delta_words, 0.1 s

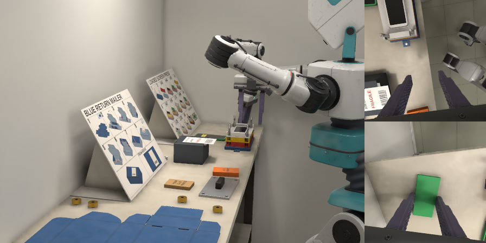R 282 545 2286, -17 98 9, -47 0 -88, 47. L 260 413 1849, 0 100 0, 97 0 -23, 59. Base. Camera 561, 0 22 97, 100 -1 0

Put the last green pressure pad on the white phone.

R left 2 up 40 near 12 ccw 6 close 5 L right 0 tipaway 0
